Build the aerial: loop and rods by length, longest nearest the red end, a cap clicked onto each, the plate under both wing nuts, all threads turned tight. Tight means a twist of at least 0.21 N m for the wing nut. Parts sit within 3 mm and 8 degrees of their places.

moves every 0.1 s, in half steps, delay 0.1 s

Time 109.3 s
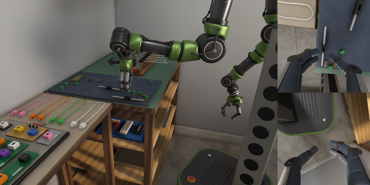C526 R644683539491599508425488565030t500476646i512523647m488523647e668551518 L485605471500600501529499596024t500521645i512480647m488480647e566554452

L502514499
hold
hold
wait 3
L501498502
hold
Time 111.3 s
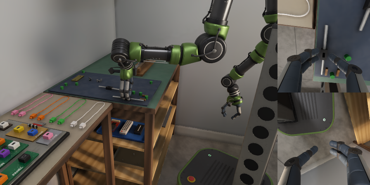C526 R644683539491599508425488565030t500476646i512523647m488523647e668551518 L485614471500600500529500596024t500521645i512480647m488480647e566554452

hold
hold
hold
Lt500496500i500506499m500506499
hold
L500500500t500496500i500506500m500506500
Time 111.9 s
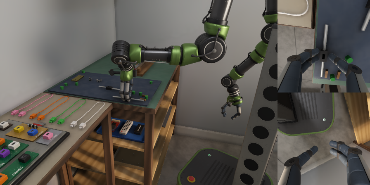C526 R644683539491599508425488565030t500476646i512523647m488523647e668551518 L485616471500600500529500596023t500521645i512481647m488481647e566554452

Lt500496500i500505500m500505500
Lt500499500i500499500m500501500
Lt500496499i500502499m500503499
Lt500492496i500506497m500506497
Lt500489496i500508497m500508497
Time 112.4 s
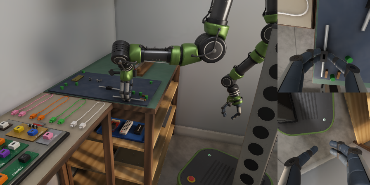C526 R644683539491599508425488565030t500476646i512523647m488523647e668551518 L485616471500600500529500596015t500517645i512485647m488485647e566554452

Li500508497m500508497
Li500509497
hold
hold
L502486499
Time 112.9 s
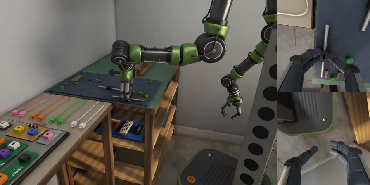C526 R644683539491599508425488565030t500476646i512523647m488523647e668551518 L485616471500600500529500596013t500516645i512486646m488486647e566554452

L502470499
L502450499
L502436501
L502424501
L502418501
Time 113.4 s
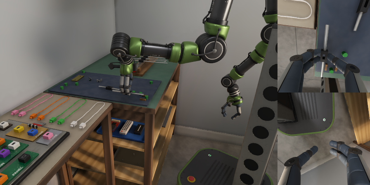C526 R644683539491599508425488565030t500476646i512523647m488523647e668551518 L485607471500600500529500596013t500516645i512486646m488486647e566554452

L502428499
L502444499
L500466500
L500484500
hold
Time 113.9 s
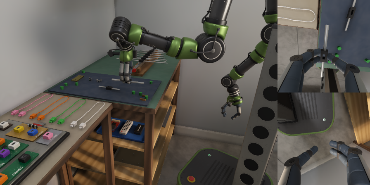C526 R644683539491599508425488565030t500476646i512523647m488523647e668551518 L485594471500600500529500596013t500516645i512486646m488486647e565554452

hold
hold
B504495500
B511485500
B519474499
B526465499
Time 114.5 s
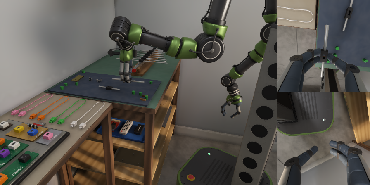C526 R644683543491599509425487564030t500476646i512523647m488523647e668551522 L486594474500600501529499596013t500516645i512486646m488486647e565554455

B531458499
B535453499
B537450499
B538449499
B536451499
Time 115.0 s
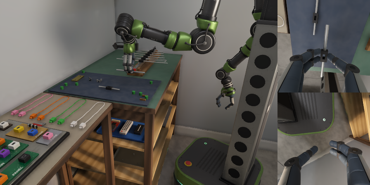C526 R647684574491599508425488565030t500476646i512523647m488523647e670551550 L488594507500600500530500596013t500516645i512486646m488486647e567554484

B533456499
B528463499
B522471499
B514480499
B507490500
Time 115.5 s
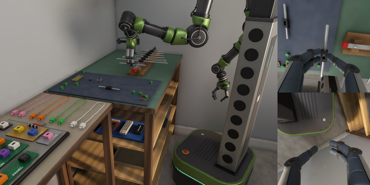C526 R649684600491599508425488565030t500476646i512523647m488523647e672551578 L490593534500600500530500595013t500516645i512486646m488486647e569554512

hold
hold
Lt500491497i500508497m500509496
hold
hold
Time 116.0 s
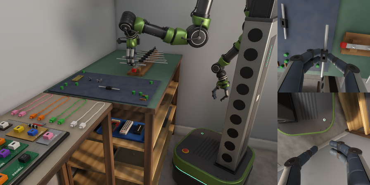C526 R649683601491599508425488565030t500476646i512523647m488523647e673551581 L490594534500600500530500595013t500516645i512486646m488486646e569554515

hold
hold
hold
hold
L504498509
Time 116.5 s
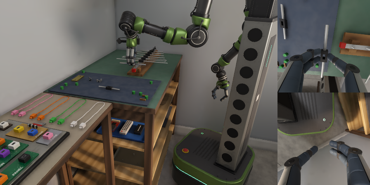C526 R649683601491599508425488565030t500476646i512523647m488523647e673551581 L490594535500600500530500595013t500516645i512486646m488486646e569554515

L508498523
L515498545
L522500566
L530498591
L536498609
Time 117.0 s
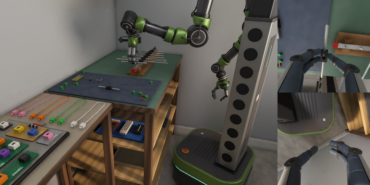C526 R649683601491599508425488565030t500476646i512523647m488523647e673551581 L492594544500600500530500595013t500516645i512486646m488486646e571554516

L540498624
L542500633
L544500638502502501500
L544498640
L544498640
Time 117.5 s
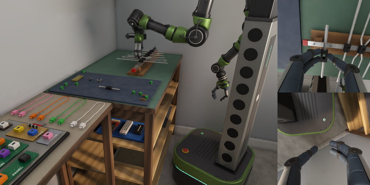C526 R649683601491599508425488565030t500476646i512523647m488523647e673551581 L501594572500600499530501595013t500516645i512486646m488486646e572554518

L544498640
L544498640
L544498638
L542498637
L542498639
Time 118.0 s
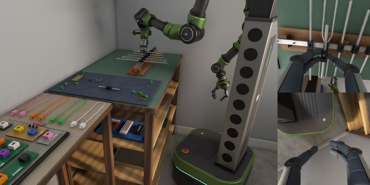C526 R649684602491599508425488565030t500476646i512523647m488523647e673551581 L511594604500600499531501595013t500516645i512486646m488486646e567552527

L542498639502502501500
L542498639
L542496637
L542496637
L544496638
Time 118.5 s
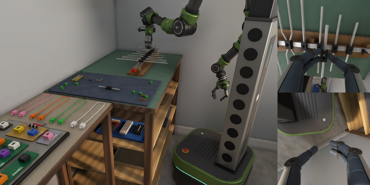C526 R649684602491599508425488565030t500476646i512523647m488523647e673551581 L520594636500600499532501595013t500516645i512486646m488486646e561547545

L543498635
L540496624
L534498608
L523510576
L513522545
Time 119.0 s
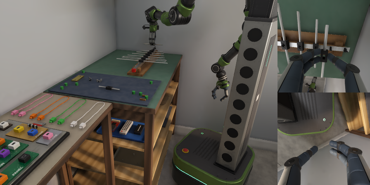C526 R649684602491599508425488565030t500476646i512523647m488523647e673551581 L529594664500600499532501595013t500516645i512486646m488486646e557535567

L506526518m500508498
L501518504
L501508498
hold
hold
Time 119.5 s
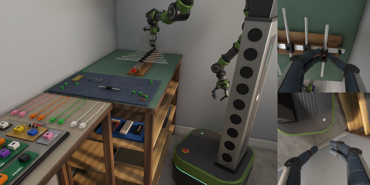C526 R649684602491599508425488565030t500476646i512523647m488523647e673551581 L530598668500600500532501595013t500516645i512486646m488486647e557530573

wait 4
L499498496
hold
hold
hold
L501502498499500498500
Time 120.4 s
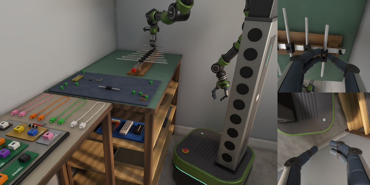C526 R649684602491599508425488565030t500476646i512523647m488523647e673551581 L530598668500600500532500595013t500516645i512486646m488486647e557531572

L499508498
L499514498499500498500
L499518496
L499520498
L501520498
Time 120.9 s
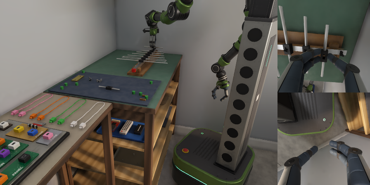C526 R649684602491599508425488565030t500476646i512523647m488523647e673551581 L529601668501600499532501595013t500516645i512486646m488486647e556530573

L501518498
L501516498
L501512498
L501508498
hold
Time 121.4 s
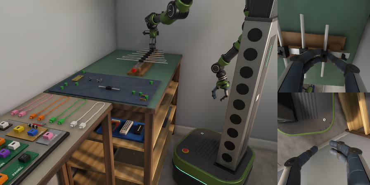C526 R649684602491599508425488565030t500476646i512523647m488523647e673551581 L529605668501600499532501595013t500516645i512486646m488486647e555528575

hold
hold
Lt500493498i500506498m500507497
Lt500498499i500502499m500502499
Lt500501500i500499500m500499500
Lt500502500i500498500m500498500
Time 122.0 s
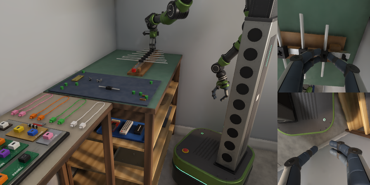C526 R649684602491599508425488565030t500476646i512523647m488523647e673551581 L529606668501600499532501595014t500517645i512486646m488486647e555528575

Lt500503500i500497500m500497500
Li500497500m500497500
Li500497500m500496500
hold
hold
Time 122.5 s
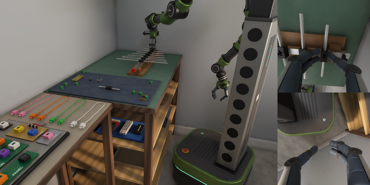C526 R649684602491599508425488565030t500476646i512523647m488523647e673551581 L529606668501600499532501595022t500520645i512481646m488481647e555528575

Li500499500
L501496498t500501500
L501486498
L501474496
L501460496
L501448498
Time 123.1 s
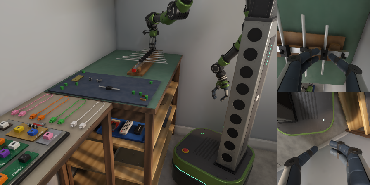C526 R649684602491599508425488565030t500476646i512523647m488523647e673551581 L529603668501600499532501595024t500521645i512480646m488480647e556529574

L501446498502500501500
L501454498
L501472496
hold
hold
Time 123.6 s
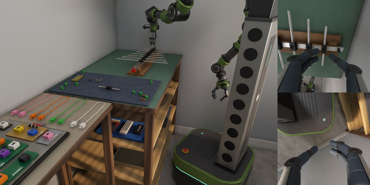C526 R649684602491599508425488565030t500476646i512523647m488523647e673551581 L529594668501600500532500595024t500521645i512480646m488480647e557531572

hold
hold
R501494498
R501486498e500488500 L501500498e499486502
R501478498e498478501 Le499474504
R500470500e495468505 Le499462504
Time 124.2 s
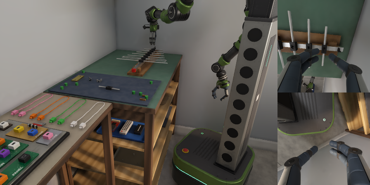C526 R649682601491599508425488565030t500476646i512523647m488523647e673550580 L529594668501600500532500595024t500521645i512480646m488480647e557530572

R500462500e495462503 Le498456506
R500456500e498456501 Le498448508
R501454498e499454502 Le497444510
R501456498e499456504 Le495444511
R501458498e499458502 L501498498e495446513
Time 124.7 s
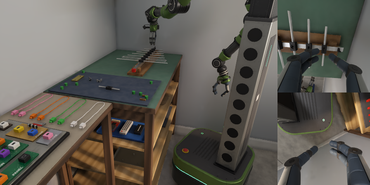C526 R649673602491599508425488565030t500476646i512523647m488523647e673541580 L529594668501600499532500595024t500521645i512480646m488480647e556520573

R501464498e498464501 L501496498501500502500e495450513
R501470498e498470501 Le495458511
R501480498e498480501
hold
R501496498
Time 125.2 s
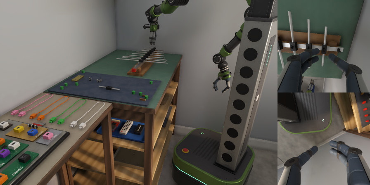C526 R649666602491599508425488565030t500476646i512523647m488523647e672534581 L529594668500600500532500595024t500521645i512480646m488480647e555510576

hold
hold
L497496489
L490496475
L482496452
L473498429
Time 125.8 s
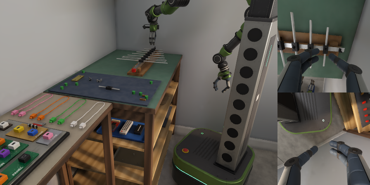C526 R649666602491599508425488565030t500476646i512523647m488523647e673533581 L528594666500600500532500595024t500521645i512480646m488480647e555511574

L461498403500502500500
L452500384
L444500367
L441500362
L442500359
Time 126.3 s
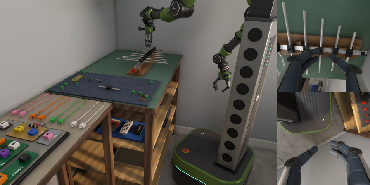C526 R649666601491599508425488565030t500476646i512523647m488523647e673533581 L518594642500600500532500595024t500521645i512480646m488480647e557525555

L442500359498502499500
L442500359
L440498360498502499500
L442500361
L442500361500502500500
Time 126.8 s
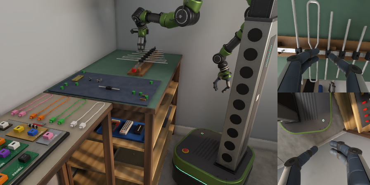C526 R649666601491599508425488565030t500476646i512523647m488523647e673533581 L505594610500600500534500594024t500521645i512480646m488480647e560532535

L442500359
L442498359498502499500
L442498359
L442500361498502499500
L442500361
